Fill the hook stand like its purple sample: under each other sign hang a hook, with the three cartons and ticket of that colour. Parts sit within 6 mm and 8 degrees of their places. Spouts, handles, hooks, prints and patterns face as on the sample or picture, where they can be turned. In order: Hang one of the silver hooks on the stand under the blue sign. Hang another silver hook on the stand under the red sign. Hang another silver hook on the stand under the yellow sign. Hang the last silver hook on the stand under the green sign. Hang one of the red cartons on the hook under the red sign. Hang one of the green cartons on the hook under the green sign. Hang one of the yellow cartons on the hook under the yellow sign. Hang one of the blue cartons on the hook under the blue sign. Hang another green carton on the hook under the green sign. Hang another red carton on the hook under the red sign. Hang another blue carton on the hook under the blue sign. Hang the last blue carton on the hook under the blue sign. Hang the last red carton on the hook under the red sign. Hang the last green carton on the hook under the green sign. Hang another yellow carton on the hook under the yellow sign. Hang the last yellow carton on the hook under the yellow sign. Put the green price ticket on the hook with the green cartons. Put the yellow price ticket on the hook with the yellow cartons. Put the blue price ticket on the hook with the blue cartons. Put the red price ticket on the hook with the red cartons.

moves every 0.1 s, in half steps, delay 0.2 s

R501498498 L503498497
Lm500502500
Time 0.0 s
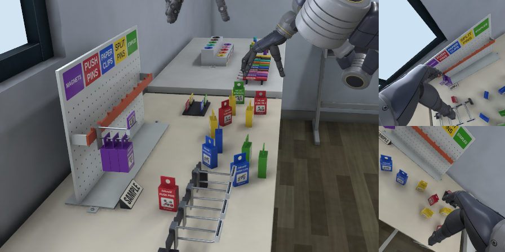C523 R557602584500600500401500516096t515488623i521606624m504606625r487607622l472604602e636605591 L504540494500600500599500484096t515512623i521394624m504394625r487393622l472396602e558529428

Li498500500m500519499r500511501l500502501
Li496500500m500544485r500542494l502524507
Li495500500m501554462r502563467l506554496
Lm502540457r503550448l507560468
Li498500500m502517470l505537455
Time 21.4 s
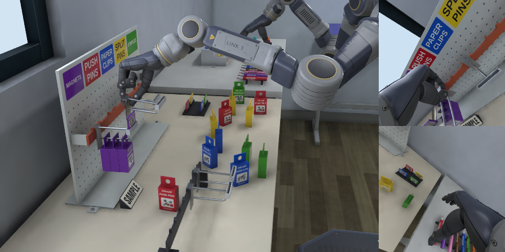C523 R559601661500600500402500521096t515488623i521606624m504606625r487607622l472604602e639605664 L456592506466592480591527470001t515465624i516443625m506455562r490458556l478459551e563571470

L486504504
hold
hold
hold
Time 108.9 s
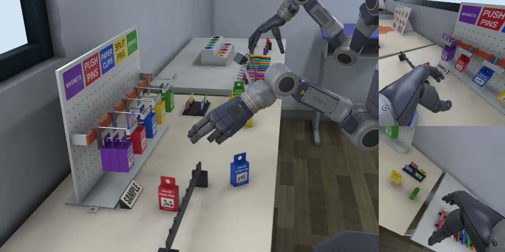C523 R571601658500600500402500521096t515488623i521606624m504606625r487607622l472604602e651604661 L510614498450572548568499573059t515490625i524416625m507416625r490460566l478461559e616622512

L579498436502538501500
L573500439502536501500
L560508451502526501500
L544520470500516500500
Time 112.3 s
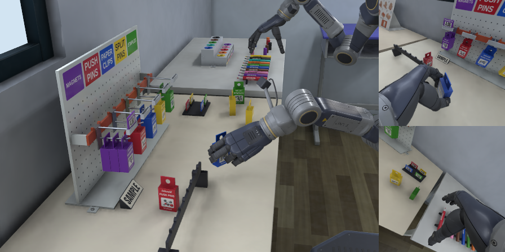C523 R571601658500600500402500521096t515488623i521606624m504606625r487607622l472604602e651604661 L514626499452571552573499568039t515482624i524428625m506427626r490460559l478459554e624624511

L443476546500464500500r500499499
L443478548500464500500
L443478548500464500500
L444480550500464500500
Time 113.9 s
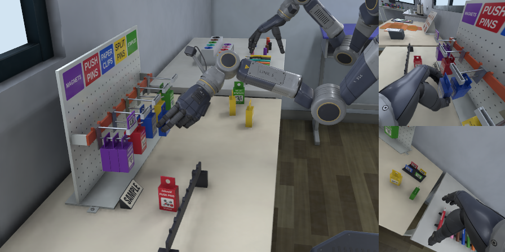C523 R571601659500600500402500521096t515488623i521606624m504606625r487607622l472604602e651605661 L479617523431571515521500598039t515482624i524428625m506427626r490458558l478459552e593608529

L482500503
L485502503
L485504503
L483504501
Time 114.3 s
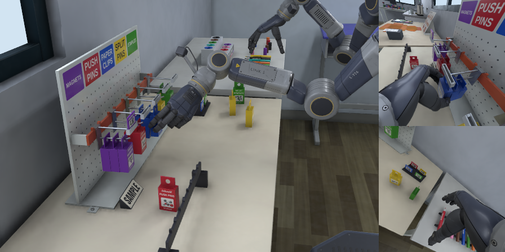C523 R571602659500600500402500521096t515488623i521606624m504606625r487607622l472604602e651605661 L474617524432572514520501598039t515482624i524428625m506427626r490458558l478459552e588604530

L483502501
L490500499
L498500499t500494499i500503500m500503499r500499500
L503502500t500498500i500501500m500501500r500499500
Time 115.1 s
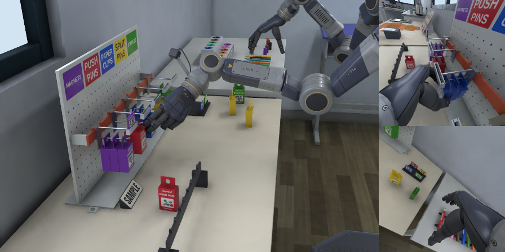C523 R571601659500600500402500521096t515488623i521606624m504606625r487607622l472604602e651605661 L469618525431572514520501598042t514483625i524427625m506426626r490459558l478459552e585601530

Lt500507500i500491500m500491500r500500503l501501502
Lt501505500r500500504l501502503
Lr500501503l500501505
Lr500500502
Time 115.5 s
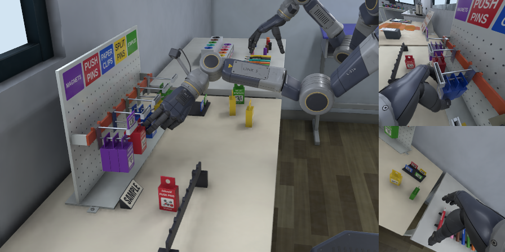C523 R571601659500600500402500521096t515488623i521606624m504606625r487607622l472604602e651605661 L469618525432572514520501598054t514489625i524419626m506419626r490459559l479460554e585601530

Lr500500502l500500503
hold
L508498497r500500502
L528496492r500500502l500500501
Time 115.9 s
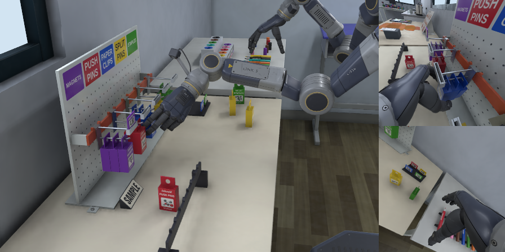C523 R571601659500600500402500521096t515488623i521606624m504606625r487607622l472604602e651605661 L469618525432572514520501598059t515490625i524417625m506416626r490459563l478461558e585601530

L553494487
L572490483r500500502
L583488479
L592488479
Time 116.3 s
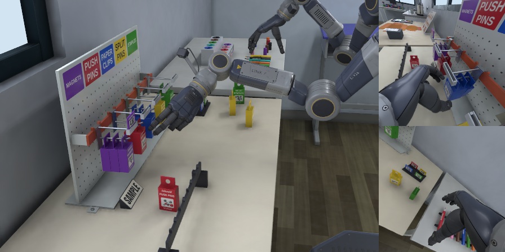C523 R571602659500600500402500521096t515488623i521606624m504606625r487607622l472604602e651605661 L479617523431571514520501598059t515490625i524417625m506416626r490459565l478461559e593608529

L595488478
L589488479
L578490480
L562492482
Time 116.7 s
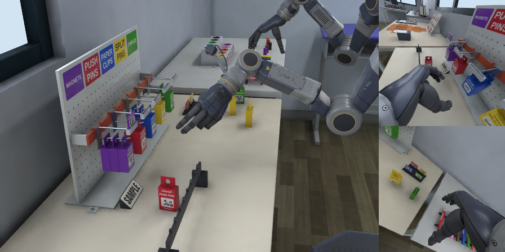C523 R571601659500600500402500521096t515488623i521606624m504606625r487607622l472604602e651604661 L499615519431571514521501598059t515490625i524417625m506416626r490459566l478461559e607617525

L543494490
L521496494
hold
L501500498
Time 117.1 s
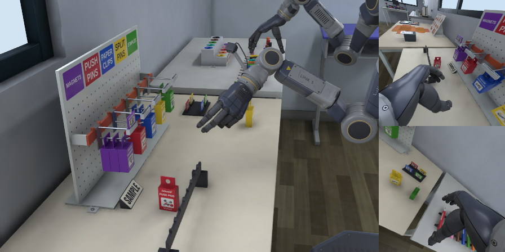C523 R571601659500600500402500521096t515488623i521606624m504606625r487607622l472604602e651604661 L509613517431571514520501598059t515490625i524417625m506416626r490459566l478461559e614620522

hold
B501502500
B503509500
B508520500
B513532500
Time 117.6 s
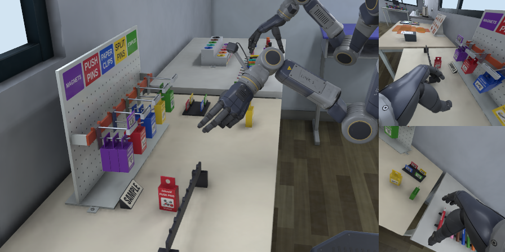C523 R571602658500600500402500521096t515488623i521606624m504606625r487607622l472604602e650604660 L508613516431572514520501598059t515490625i524417625m506416626r490459566l478461559e613620521

B517542500
B520550499
B522556499
B523558499
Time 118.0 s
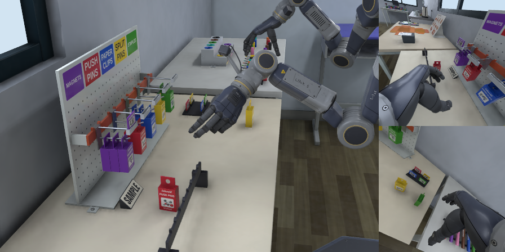C523 R562602645500600500402500521096t515488623i521606624m504606625r487607622l472604602e640604645 L499614503432572514520501598059t515490625i524417625m506416626r490459566l478461559e603620506

B523558500
B522556500
B520551500
B518544500
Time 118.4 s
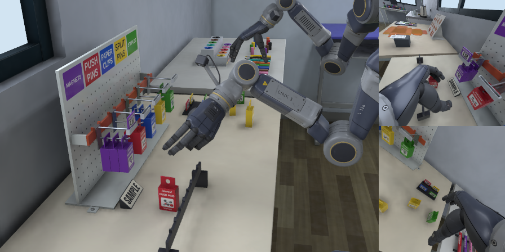C523 R547601622500600500402500521096t515488623i521606624m504606625r487607622l472604602e625604622 L484613480432572514520501598059t515490625i524417625m506416626r490459566l478461559e587620484

B514534500
B510524499
B505512499
hold
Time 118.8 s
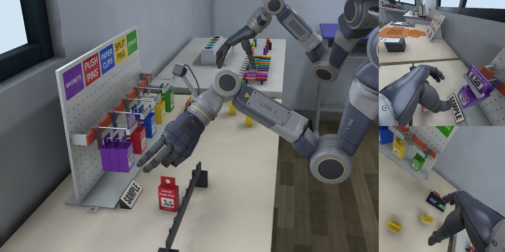C523 R536601606500600500402500522096t515488623i521606624m504606625r487607622l472604602e616605608 L472614464432572514521500598059t515490625i524417625m506416626r490459566l478461559e578620470

hold
L504498498500508500500 B500500500
L503502490500518500500
L503504484500526500500
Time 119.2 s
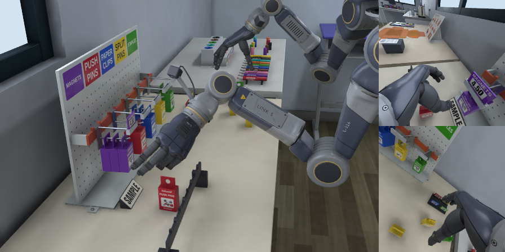C523 R536601606500600500402500522096t515488623i521606624m504606625r487607622l472604602e615605608 L472613464432572515522501598059t515490625i524417625m506416626r490459566l478461559e578621468

L503500484500532500500
L505498488500534500500
L506498490502536501500
L506500490502538501500
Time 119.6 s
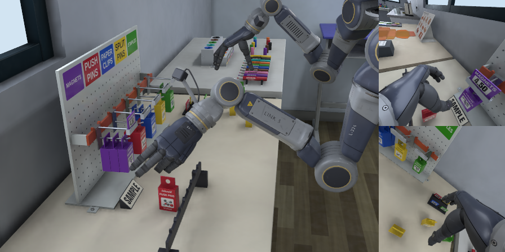C523 R535601605500600500402500522096t515488623i521606624m504606625r487607622l472604602e615604608 L472614462436572528541501591059t515490625i524417625m506416626r490459566l478461559e582622464

L505502488500538500500
L503500487500538500500
L502500489500538500500
L503500490500538500500
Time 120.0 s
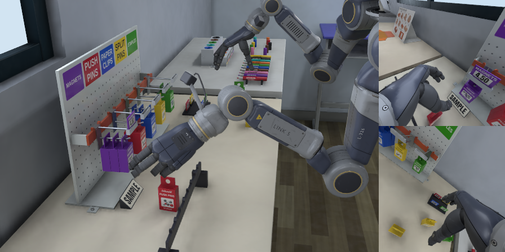C523 R535601605500600500402500522096t515488623i521606624m504606625r487607622l472604602e615604608 L474614460447572545565500576059t515490625i524417625m506416626r490459566l478461559e583623461

L503500490500538500500
L503498490500538500500
L503500490500538500500
L503500490502538501500
